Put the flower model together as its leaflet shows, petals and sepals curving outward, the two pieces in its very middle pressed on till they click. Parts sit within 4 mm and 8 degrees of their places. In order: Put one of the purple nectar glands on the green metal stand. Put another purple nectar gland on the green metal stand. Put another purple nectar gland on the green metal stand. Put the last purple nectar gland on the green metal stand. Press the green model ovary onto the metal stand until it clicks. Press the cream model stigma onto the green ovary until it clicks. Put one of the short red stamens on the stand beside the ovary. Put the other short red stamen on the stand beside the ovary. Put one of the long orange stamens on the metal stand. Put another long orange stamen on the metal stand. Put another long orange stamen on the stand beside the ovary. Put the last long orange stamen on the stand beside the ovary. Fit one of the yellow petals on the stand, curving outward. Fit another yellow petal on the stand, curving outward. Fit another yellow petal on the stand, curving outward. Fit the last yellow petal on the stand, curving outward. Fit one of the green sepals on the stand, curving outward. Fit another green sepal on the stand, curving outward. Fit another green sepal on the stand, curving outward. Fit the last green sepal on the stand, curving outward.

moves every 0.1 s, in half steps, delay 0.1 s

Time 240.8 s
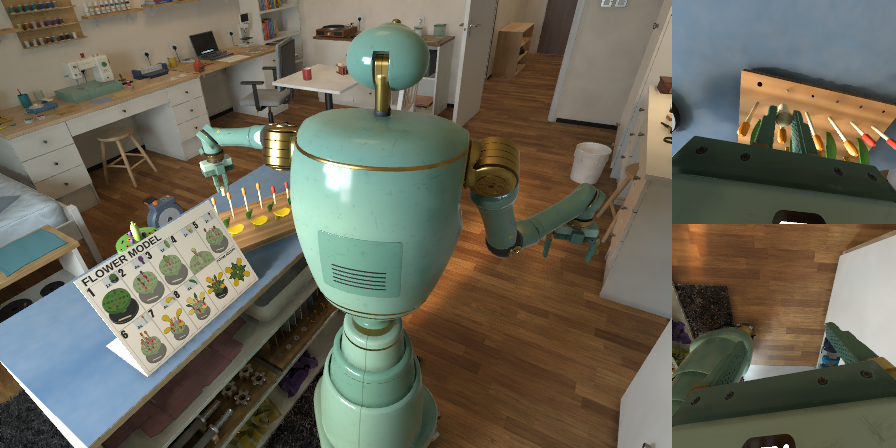C535 R671714497501600500595499469110e602671473 L380685586500600500585500553021e440625558

L428446412
L425460409
L422470404
L422476404
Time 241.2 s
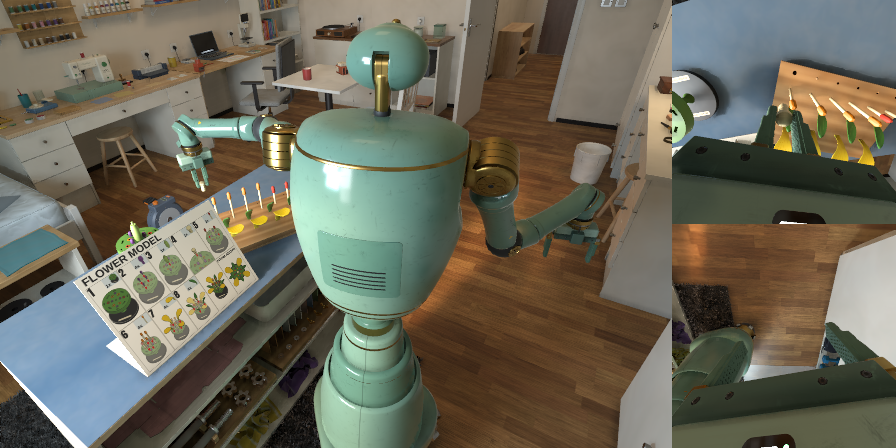C535 R671714497501600500595499469110e602671473 L367672568500600500585500553021e434619558

L422478404
L422480404
L420480404
L420478402
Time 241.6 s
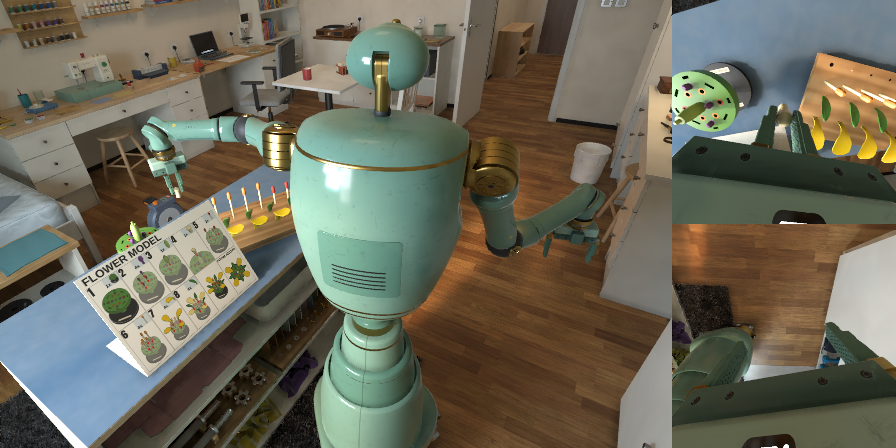C535 R671714497500600500595499469110e602671473 L352666548500600500585500553021e420617552

L420478402
L420480404
L423490406
L431504416500502500500
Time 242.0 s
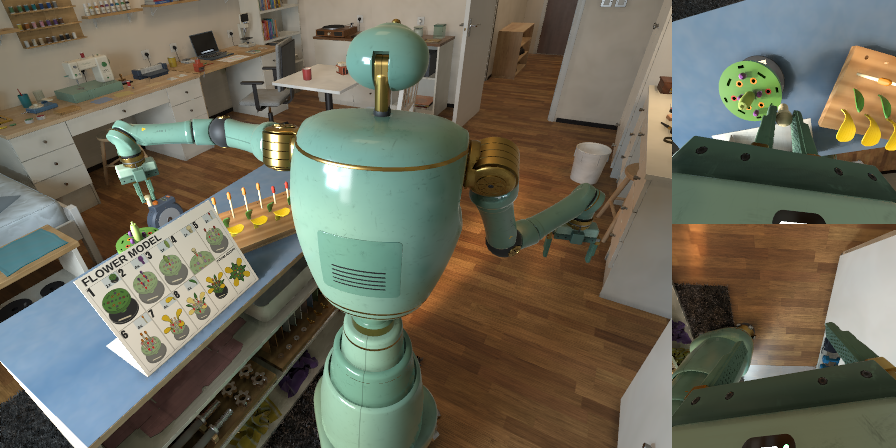C535 R671714497500600500595499469110e602671473 L337661527501600500585500553021e404613541

L451524446
L472538477
L486536497
L491524502
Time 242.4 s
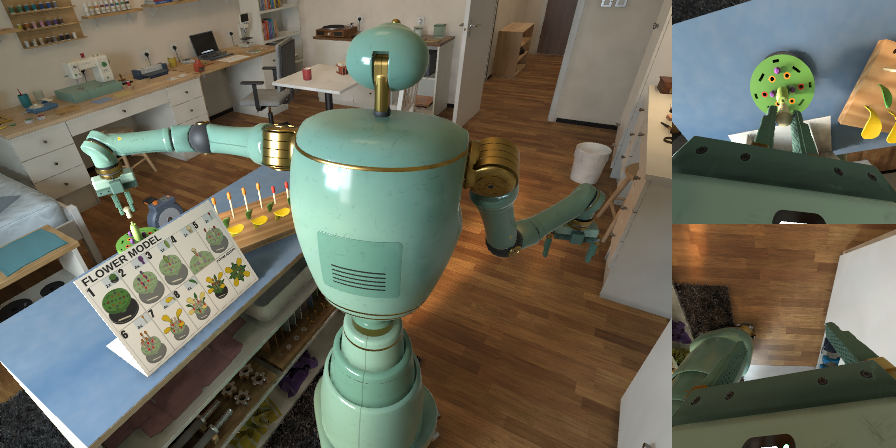C535 R671714497500600500595499469110e602671473 L328664514501600500585499552021e395613530

hold
hold
hold
hold
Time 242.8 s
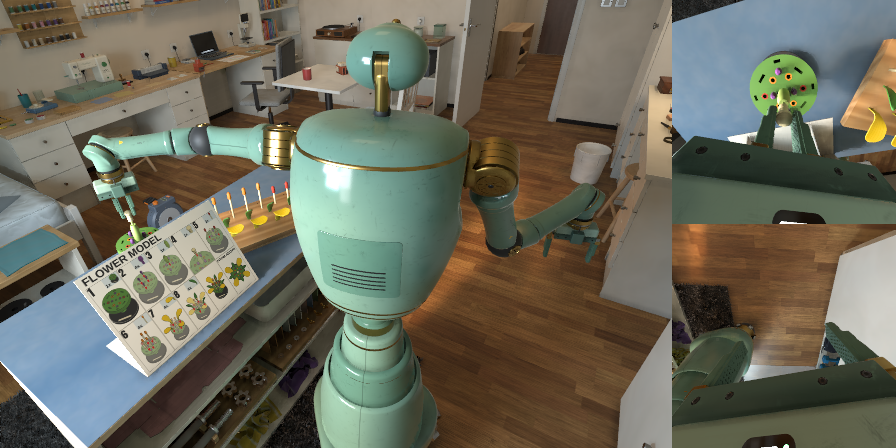C535 R671714497501600500595499469110e602671473 L328666514500600500585500552021e395614530

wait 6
L492508500498500498500
L490510500501500494500
L490512500501500494500
L489516502
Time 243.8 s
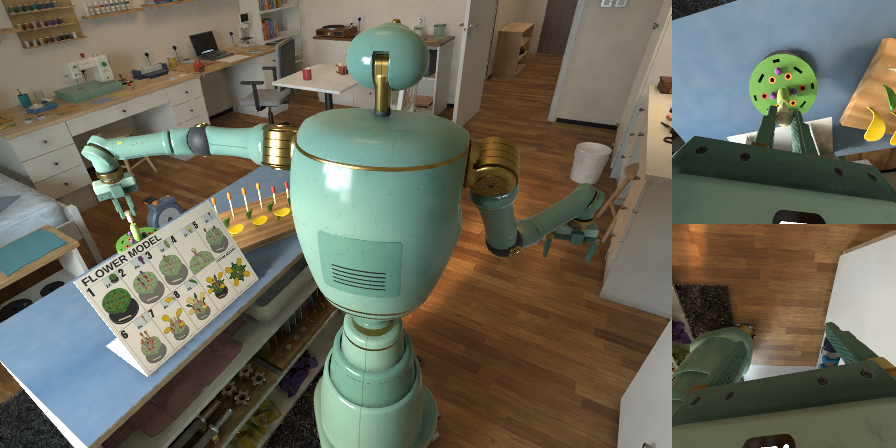C535 R671714497500600500595499469110e602671473 L328666514502600500585499552021e394614529

L491518502
L493518503
L491520502
L491520502
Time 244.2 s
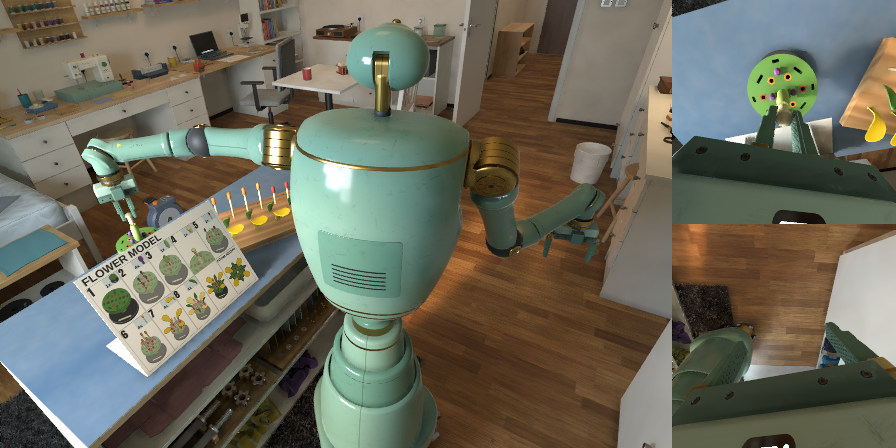C535 R671714497500600500595499469110e602671473 L328668514503600501585497552021e394614528

L492520500
L492520500
L491524502
hold
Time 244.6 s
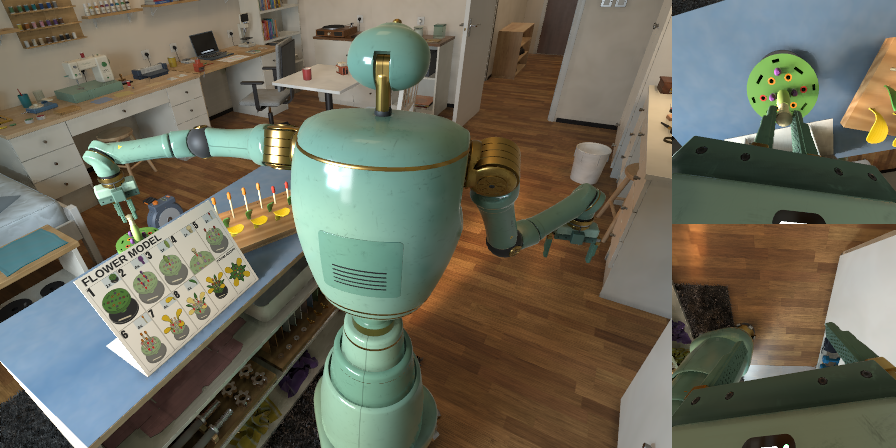C535 R671715497500600500595500469110e602671473 L328669514502600501585498552021e394615528

hold
L489518504
L489512504
L489508504
L489504502
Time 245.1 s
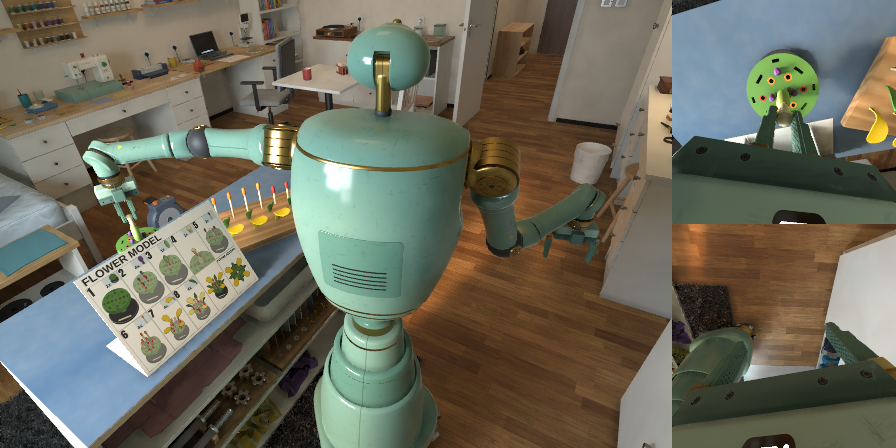C535 R671715497500600500595499469110e602672473 L328670514503600500585497552021e394615528

hold
hold
L491506502
hold
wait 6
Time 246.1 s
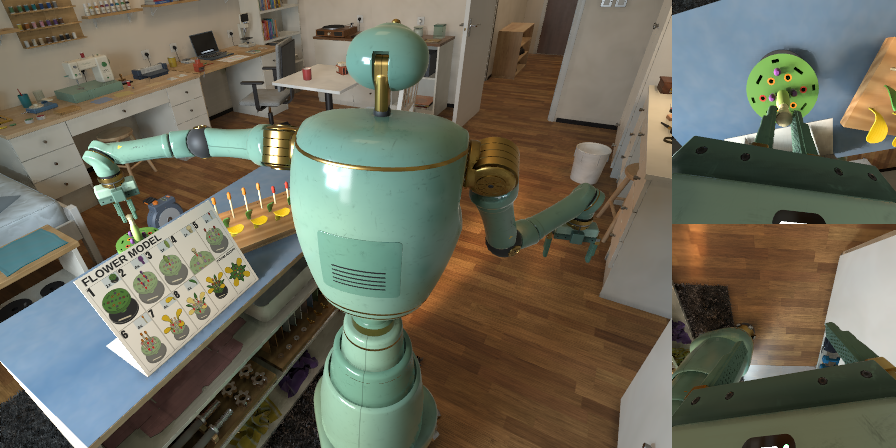C535 R671714497501600500595499469110e602671473 L328670514503600501585497552021e394615528

hold
L491508502500500500511
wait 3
L491498502498500498500
L491482502
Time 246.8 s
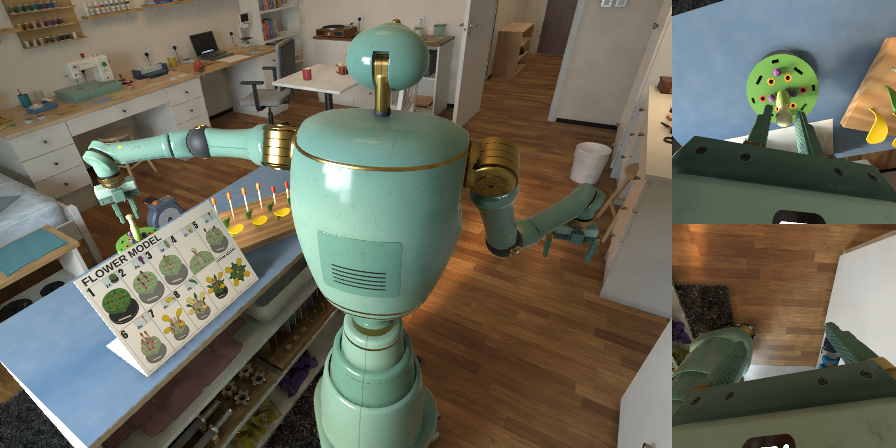C535 R671714497501600500595499469110e602671473 L328670514502600501585497552032e394615528

L502466511
L520454527500502500500
L546464552500506500492
L570492571500510500500
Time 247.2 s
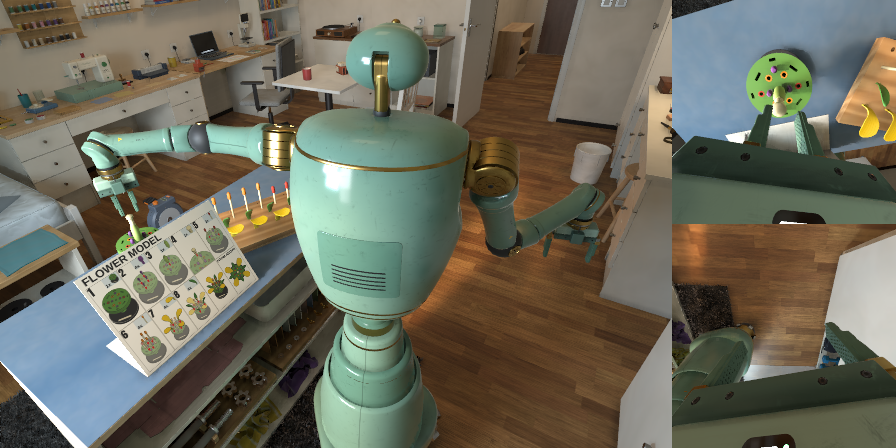C535 R670714497501600500595499469110e602671473 L330662516503600500585497552032e396612532

L585516583500512498500
L591528587500514498500
L589530586498514500500
L589528586498512500500
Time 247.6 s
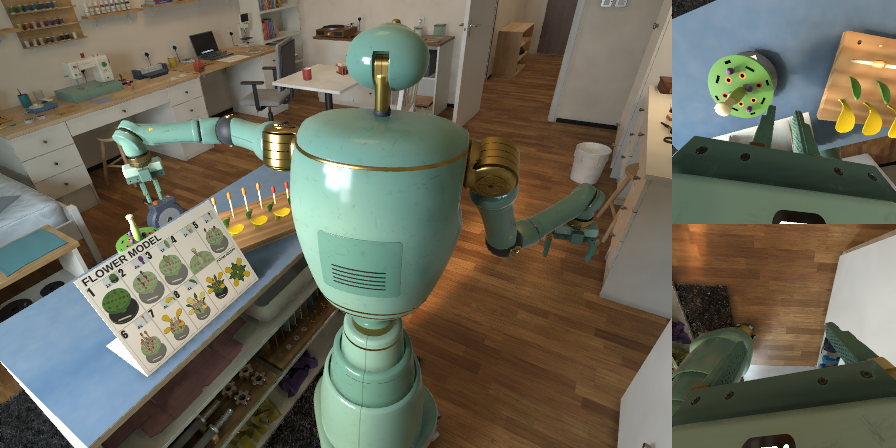C535 R671714497501600499595499469110e602671473 L347662531502600501589497545024e413615548

L593528587498512500500
L593530587500512498500
L593530587500514498500
L591530587498514498500
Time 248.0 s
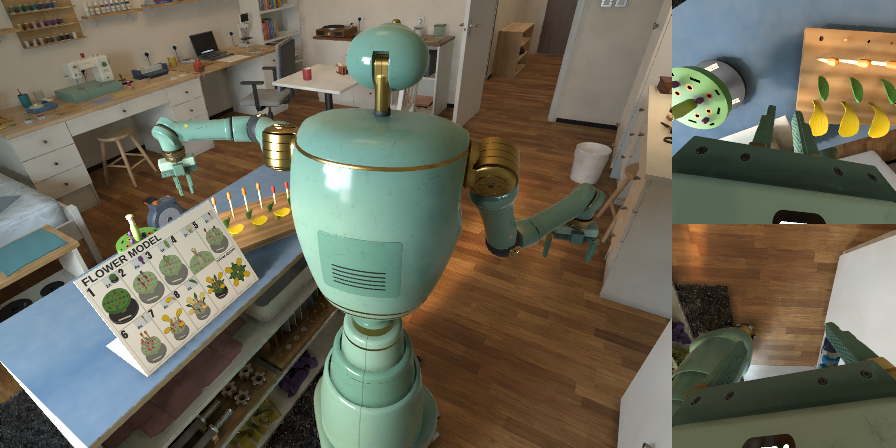C535 R671714497501600499595499469110e602671473 L367667548501600501593498537024e434619558

L591528587498512500500
L589528586500512500500
L590528589500512500500
L591530587500512500500
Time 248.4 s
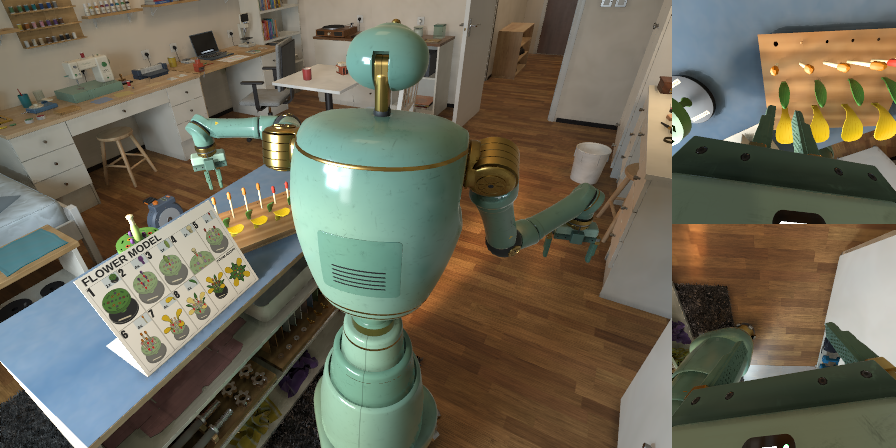C535 R671714497501600499595499469110e602671473 L386672565501600500596499528024e454621561

L590530589500512500500
L590530589500512500500
L590528589498514500500
L591528587500514500500
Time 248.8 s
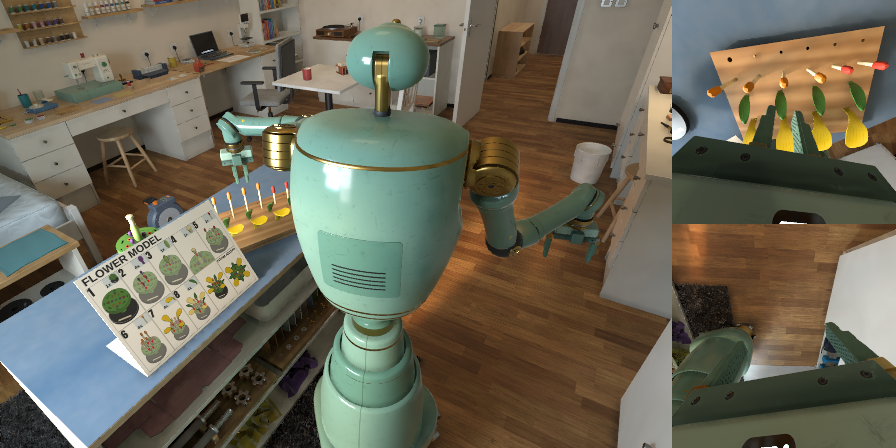C535 R671714497501600499595499469110e602671473 L406677583500600500598500520024e469622560

L592528589500512500500
L591528587500512500500
L587534586500512500500
L576542579500510500500
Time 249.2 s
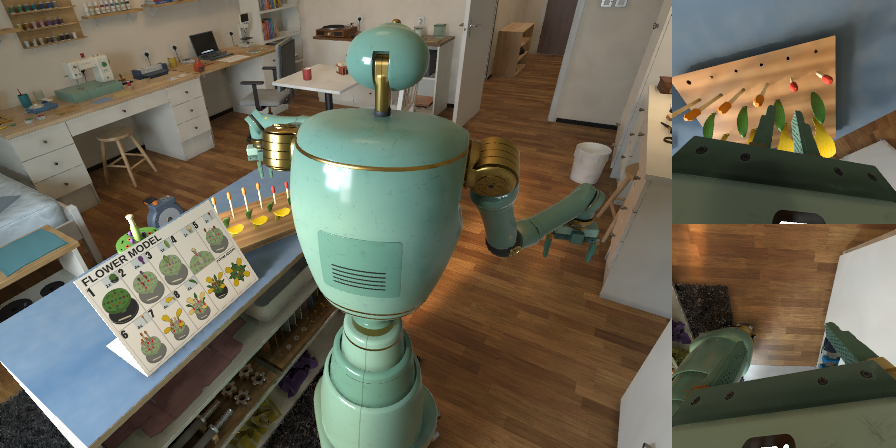C535 R671714497501600500595499469110e602671473 L425682600500600499599500510024e477622558

L557548562500508498500
L532550538
L508542518
L498530510
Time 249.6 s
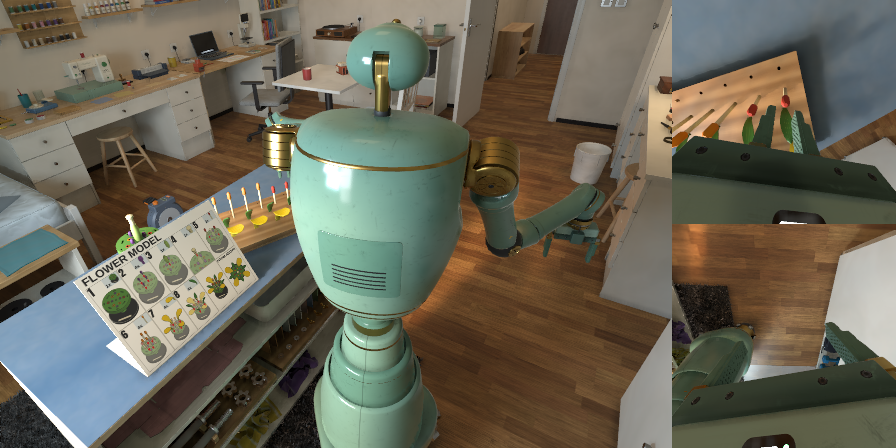C535 R671714497500600500595499469110e602671473 L438689611500600499600500505024e476625558

L498520510
L498512510
hold
hold
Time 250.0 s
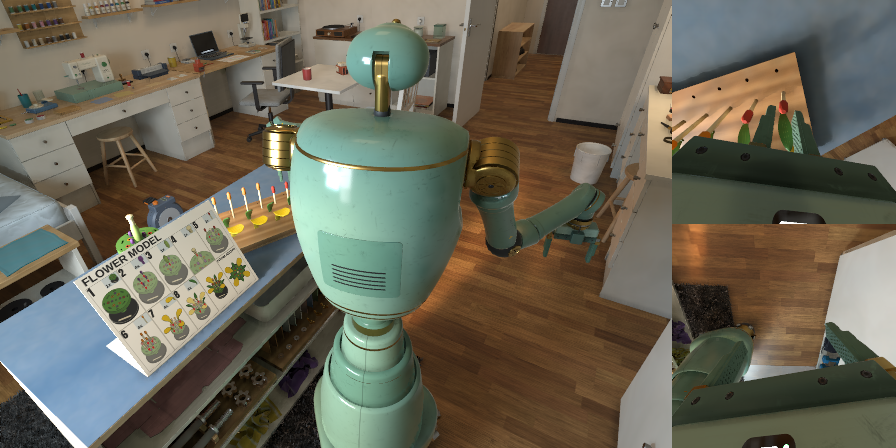C535 R671714497501600500595499469110e602671473 L438693611500600500600500505024e475627557

hold
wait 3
L498520508
L498534508500500502500
L496542509
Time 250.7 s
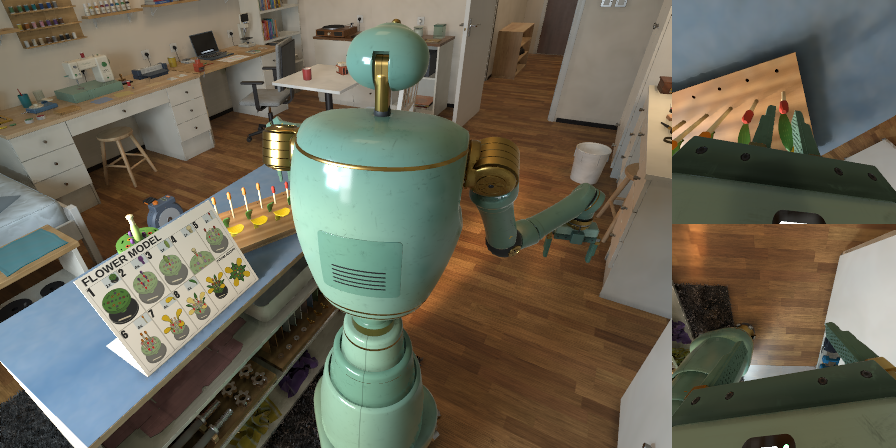C535 R671714497501600500595499469110e602671473 L438694611500600500600500505024e475628557

L496538509
L496528509
L498518510500500500476
L498510510
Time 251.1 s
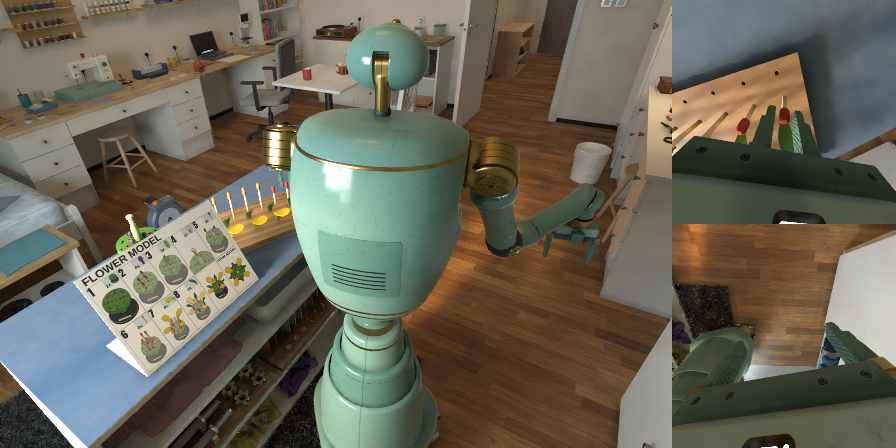C535 R671714497501600500595499469110e602671473 L438700611500600500600500505024e473631556

hold
hold
L498504510
L498492508
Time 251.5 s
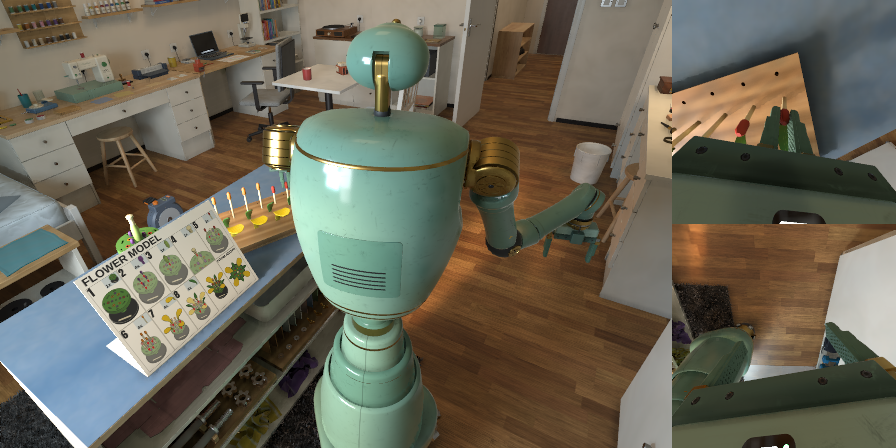C535 R671714497501600500595499469110e602671473 L438700611499600500600501505013e473631556

L498470508
L498434508
L495404505
L483390494
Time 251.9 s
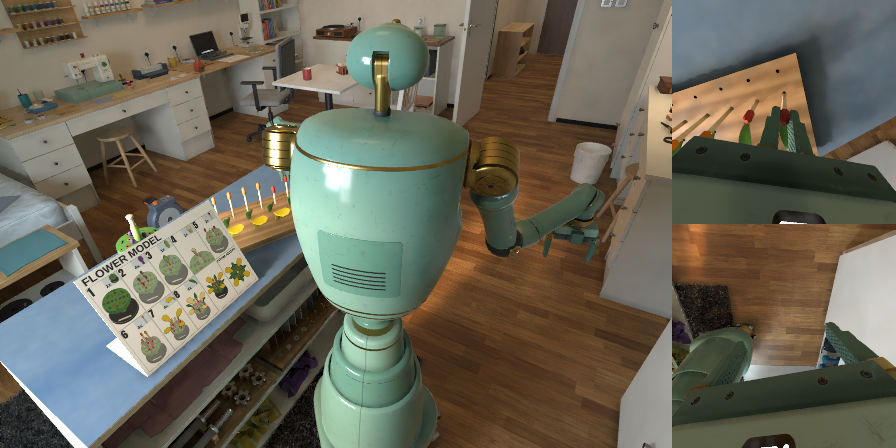C535 R671714497501600500595499469110e602672473 L438690611500600501600500505013e476627557

L466392480
L444408458
L424428439
L410448428
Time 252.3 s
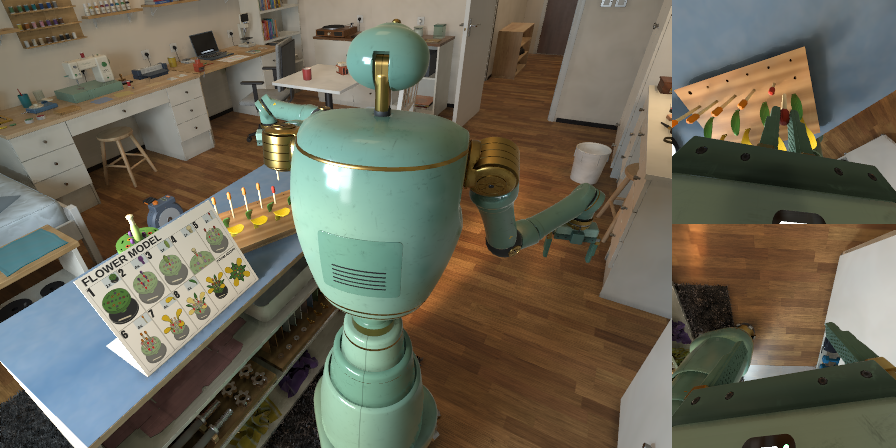C535 R671714497501600500595499469110e602671473 L430668604500600501600500505013e480616559

L403460422498502500500
L401472420
L400476417
L400476417
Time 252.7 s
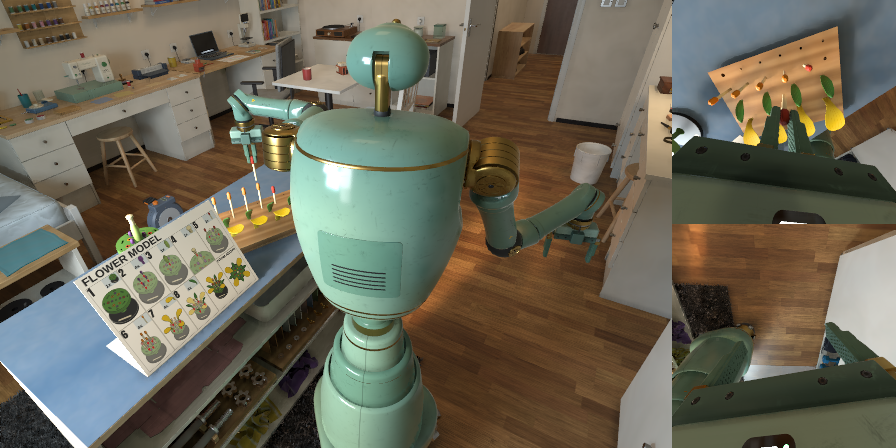C535 R671714497500600500595499469110e602671473 L414660589500600501600500504013e474612561

L401476420
L400476417
L400476417
L400476417
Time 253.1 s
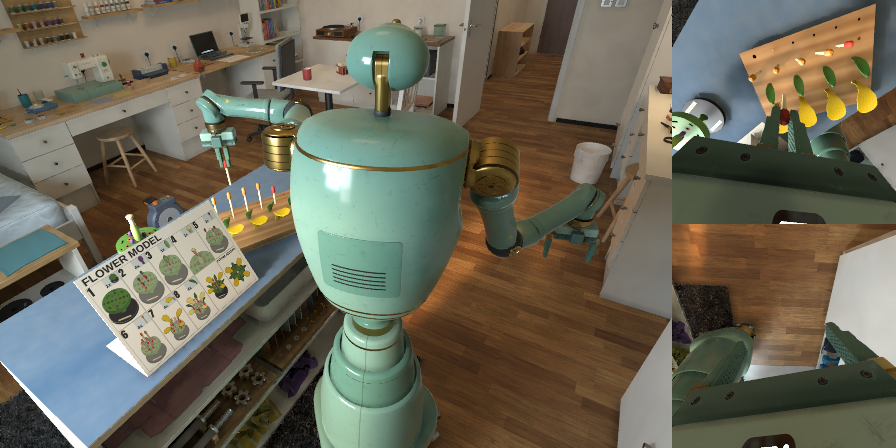C535 R671714497500600500595499469110e602671473 L391654569501600500600499504013e461611563

L401478420
L400476417
L400476417
L400476417
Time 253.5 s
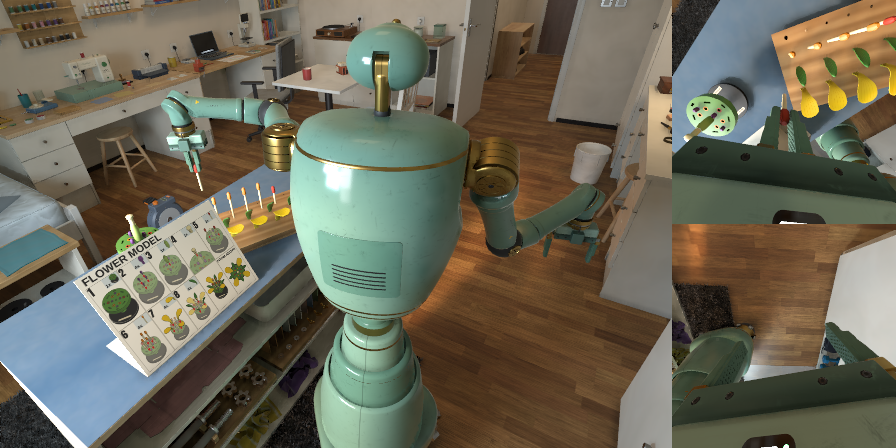C535 R671714497500600500595499469110e602671473 L372648551501600500600499504013e441608561

L400476417
L400476419
L398476417
L400478417e416480444
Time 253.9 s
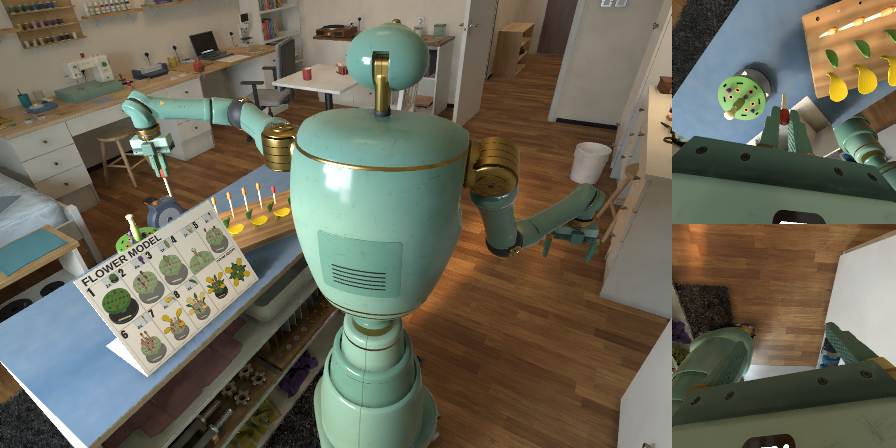C535 R671714497500600500595499469110e602671473 L352642533501600500600499504013e420604553

L398482415
L396494417500502502500
L398512417
L411552432
